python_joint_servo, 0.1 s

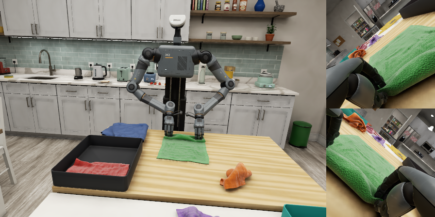R joints 13 29 -81 93 -37 -66 101, 396 -10 805, 23 0 -97, 97 1 23, 3, tips 17 39 122, 24 58 124, 6 60 124, -13 55 121. L joints -2 49 -62 100 -43 -47 102, 417 177 806, 25 1 -97, -97 -1 -25, 6, tips 18 -38 122, 25 -60 125, 6 -60 124, -13 -56 121. Torso joints 800. Base. Camera 1736 33 1388, -96 -7 -28, -8 100 3
right.servo_j([0.221, 0.503, -1.411, 1.623, -0.647, -1.156, 1.762])
right.gripper.move(0.003)
right.move_thumb(0.017, 0.039, 0.122)
right.move_index(0.024, 0.058, 0.124)
right.move_middle(0.006, 0.060, 0.124)
right.move_ring(-0.013, 0.055, 0.121)
left.servo_j([-0.032, 0.851, -1.083, 1.747, -0.753, -0.812, 1.774])
left.gripper.move(0.006)
left.move_thumb(0.018, -0.038, 0.122)
left.move_index(0.025, -0.060, 0.125)
left.move_middle(0.006, -0.060, 0.124)
left.move_ring(-0.013, -0.056, 0.121)
torso.move(0.800)
base.move(0.000, 0.000, 0.000)

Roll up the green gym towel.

right.servo_j([0.229, 0.513, -1.388, 1.670, -0.559, -1.165, 1.693])
right.gripper.move(0.000)
right.move_thumb(0.019, 0.051, 0.117)
right.move_index(0.023, 0.049, 0.121)
right.move_middle(0.006, 0.056, 0.122)
left.servo_j([-0.007, 0.873, -1.088, 1.802, -0.620, -0.837, 1.681])
left.gripper.move(0.000)
left.move_thumb(0.019, -0.051, 0.117)
left.move_index(0.024, -0.050, 0.121)
left.move_middle(0.006, -0.057, 0.123)
left.move_ring(-0.014, -0.056, 0.121)
